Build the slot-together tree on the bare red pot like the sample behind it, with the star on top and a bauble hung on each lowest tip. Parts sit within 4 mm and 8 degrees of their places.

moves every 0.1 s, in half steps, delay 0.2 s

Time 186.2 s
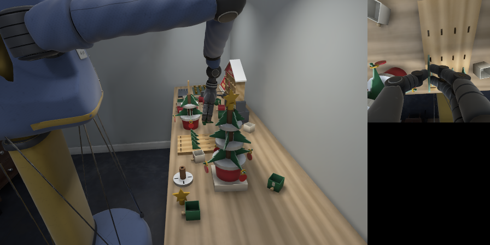C526 R523621513485599504478500402000t500489676i515509678m485511677e528487412

R465458517500568502500e501508469
R467462517500562502500e500504482
R470466516498560502500
R468468515500558502500
R465464519500562502500
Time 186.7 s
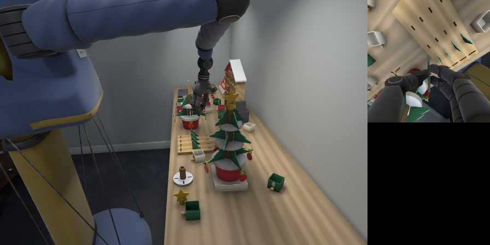C526 R514610517489599511425499434000t500489676i515509678m485511677e529489405

R460458522500570502500
R457456525500574502500e499492512
R457458529500572502500e499488524
R453458535500572502500
R453458537500572502500e500486545
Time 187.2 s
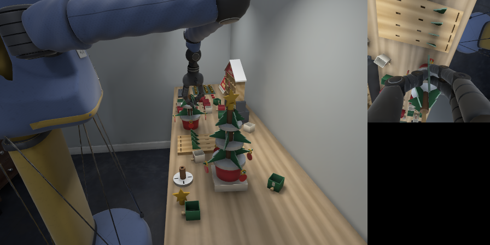C526 R504600523497599516400498493000t500489676i515509678m485511677e529488407

R452458538500568502500e495448560
R455464537500560502500e489442565
R462470534500548502500e489462557
R466474531500540502500e489462551
R467474536500548500500e484448562
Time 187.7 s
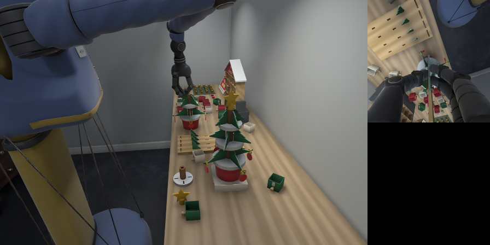C526 R493590532506599515413498550000t500489676i515509678m485511677e527477423

R466476542500558500500e479454575
R469480548500566502500e471444584
R477486548500572502500e469450581
R488492546500572500500e466452578
R497500542502570500500e473474568
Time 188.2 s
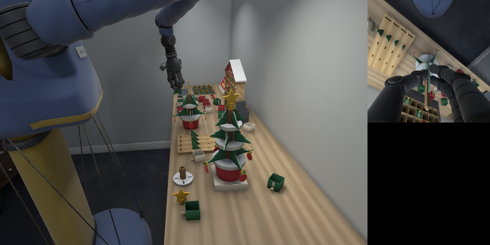C526 R486585543513599510454497589000t500489676i515509678m485511677e519462445

R503504540502568500500e471476563
R507510532500564500500e472480559
R511510531500560500500e481500549
R511514531502558500500e491522541
R516518530502562500500e486514544
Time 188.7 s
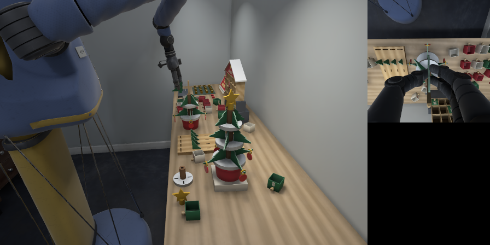C526 R487587553516599501515497599000t500489676i515509678m485511677e511456462

R517520533500566500500e478504552
R516520530500558498500e484516544
R513524523500548498500e495532532
R510526510502530498500
R508528500502512498500
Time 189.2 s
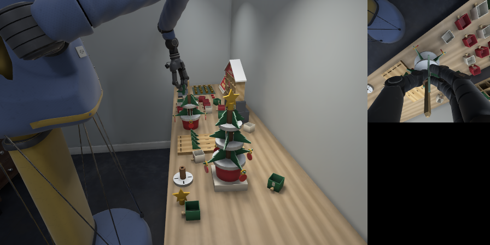C526 R492593561514599492565497576000t500489676i515509678m485511677e507461474

R506532493500504500500
R504530491
R501518494
hold
hold
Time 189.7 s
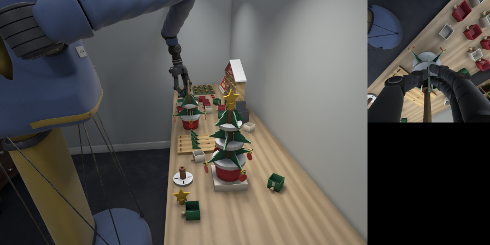C526 R494601560514599492569496572000t500489676i515509678m485511677e509467474

hold
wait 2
R498500498500502498500
R501504496503504497500
R501506496502506498500
R499506496502506498500
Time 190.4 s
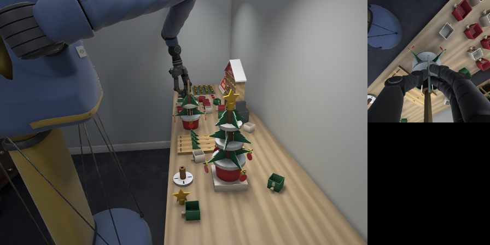C526 R494602560515599492570495571000t500489676i515509678m485511677e510467474

R498506498
R498508500
R498508500
R498508500
R498508502
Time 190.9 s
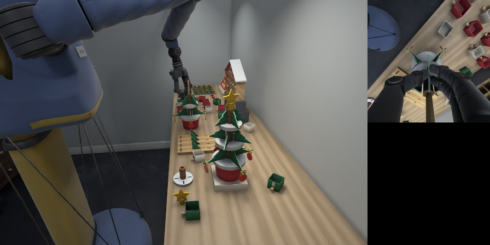C526 R495604559516599493572493569000t500489676i515509678m485511677e510469473

R498508502
R498508500e499506504
R498506500e496502507
R496502499e499504504
hold
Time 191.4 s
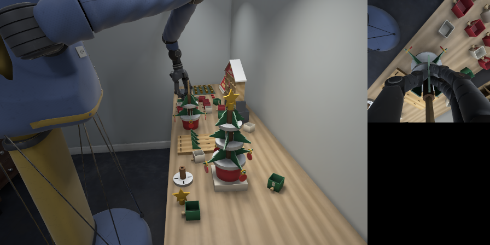C526 R495607559516599493572494569000t500489675i515509678m485511677e510470474

R498498500
hold
Rt500514494i500488495m500488495
Rt500505498i500496498m500496498
Rt500499500i500501500m500501500
